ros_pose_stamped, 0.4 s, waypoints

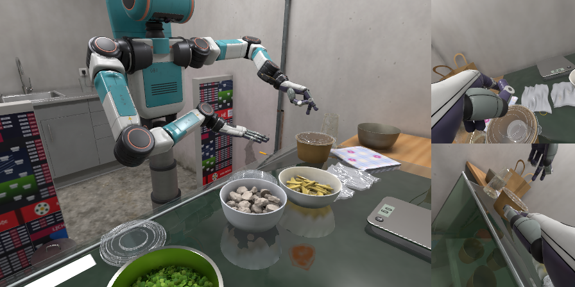R 310 195 953, 23 21 -95, 68 66 31, 26, tips 55 104 74, 27 140 92, 4 150 97, -17 142 93, -40 120 81. L 453 357 1107, 39 -18 -91, -88 -35 -31, 0, tips 42 -76 88, 21 -104 119, 3 -69 125, -8 -31 79, -18 -32 71. Camera 945 -528 1351, -69 62 -36, 67 74 -1
right_pose: {position: {x: 0.3096, y: 0.1949, z: 0.9532}, orientation: {x: 0.386, y: 0.909, z: 0.145, w: 0.062}}
right_gripper: {position: 0.0259}
right_thumb: {thumb_x: 0.0551, thumb_y: 0.1040, thumb_z: 0.0740}
right_index: {index_x: 0.0268, index_y: 0.1403, index_z: 0.0923}
right_middle: {middle_x: 0.0042, middle_y: 0.1497, middle_z: 0.0970}
right_ring: {ring_x: -0.0175, ring_y: 0.1416, ring_z: 0.0928}
right_little: {little_x: -0.0397, little_y: 0.1202, little_z: 0.0813}
left_pose: {position: {x: 0.4525, y: 0.3567, z: 1.1070}, orientation: {x: -0.794, y: 0.567, z: -0.214, w: 0.041}}
left_gripper: {position: 0.0000}
left_thumb: {thumb_x: 0.0425, thumb_y: -0.0764, thumb_z: 0.0884}
left_index: {index_x: 0.0215, index_y: -0.1035, index_z: 0.1190}
left_middle: {middle_x: 0.0028, middle_y: -0.0693, middle_z: 0.1254}
left_ring: {ring_x: -0.0085, ring_y: -0.0310, ring_z: 0.0786}
left_little: {little_x: -0.0185, little_y: -0.0321, little_z: 0.0708}

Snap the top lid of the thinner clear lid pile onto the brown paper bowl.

finished: true
